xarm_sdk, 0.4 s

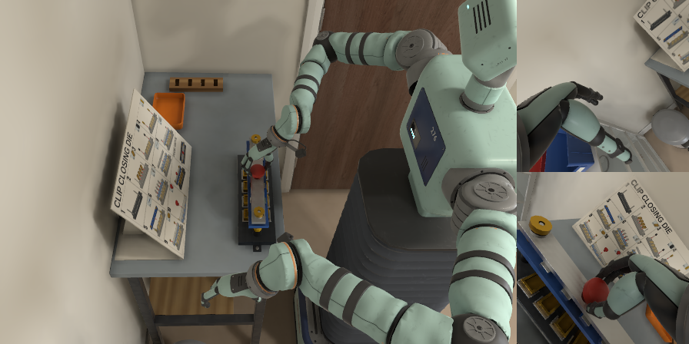R 427 -140 148, 0 1 -100, 98 20 0, 35, tips 10 15 104, 21 62 105, 6 64 106. L 498 322 323, 0 0 -100, -100 0 0, 81, tips 13 10 103, 18 -89 104, 3 -90 105. Base. Camera 504 681 1195, -6 -61 -79, -100 3 5
right.set_servo_cartesian([426.9, -139.9, 148.5, 179.9, -0.6, 101.4])
right.set_gripper_position(370)
right.move_thumb(9.7, 15.4, 104.2)
right.move_index(21.2, 62.4, 105.4)
right.move_middle(6.0, 63.6, 105.6)
left.set_servo_cartesian([498.2, 321.7, 323.1, 179.9, 0.0, -89.9])
left.set_gripper_position(850)
left.move_thumb(12.7, 10.3, 103.3)
left.move_index(17.8, -89.0, 104.3)
left.move_middle(3.4, -89.5, 105.2)
base.move(0.0, 0.0, 0.0)

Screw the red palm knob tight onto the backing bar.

right.set_servo_cartesian([427.5, -140.4, 148.2, 179.5, -0.4, 95.5])
right.set_gripper_position(207)
right.move_thumb(22.1, 42.9, 96.0)
right.move_index(18.2, 48.3, 101.4)
right.move_middle(4.2, 48.1, 101.1)
left.set_servo_cartesian([498.1, 321.8, 323.1, 179.9, 0.0, -89.9])
base.move(0.0, -0.1, 0.0)
